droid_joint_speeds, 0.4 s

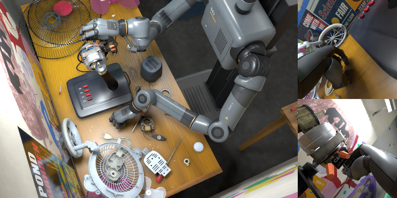R joints 34 12 -27 109 -41 -64 40, 662 -102 402, 82 -24 -51, 54 4 84, 1, tips 17 38 123, 24 55 124, 6 56 124, -14 43 56. L joints 31 40 -58 97 -1 -68 65, 618 151 7, 17 22 -96, -99 2 -17, 5, tips 17 -31 107, 25 -61 109, 6 -44 75, -13 -40 66. Torso joints 594. Base. Camera 675 587 1384, -16 -35 -93, -94 33 4

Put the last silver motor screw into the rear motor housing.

[0.00, 0.00, 0.00, 0.00, 0.00, 0.00, 0.00, 1.00, 0.000, 0.000, 0.000, 0.000, 0.000, 0.000, 0.000, 0.000, 0.000, 0.000, 0.000, 0.000, -0.02, -0.03, 0.23, 0.03, 0.39, -0.17, 0.20, 0.95, 0.000, 0.000, 0.000, 0.000, 0.000, 0.000, 0.000, 0.000, 0.000, 0.000, 0.000, 0.000, 0.000, 0.000, 0.000, 0.000]
